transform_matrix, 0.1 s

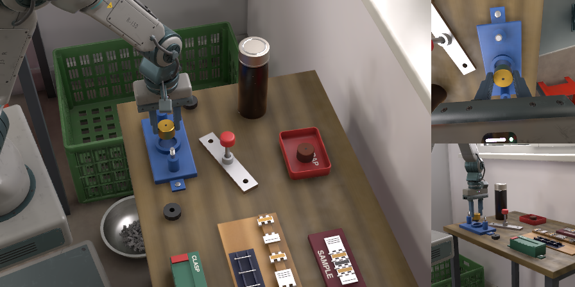R 429 2 77, -1 0 -100, -98 21 1, 35. Base. Camera 102 -978 1180, 27 60 -75, 90 -43 -2
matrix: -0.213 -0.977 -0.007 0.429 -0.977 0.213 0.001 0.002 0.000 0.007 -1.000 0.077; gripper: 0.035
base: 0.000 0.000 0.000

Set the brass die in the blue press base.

matrix: -0.214 -0.977 -0.004 0.430 -0.977 0.214 0.001 0.001 0.000 0.005 -1.000 0.061; gripper: 0.000
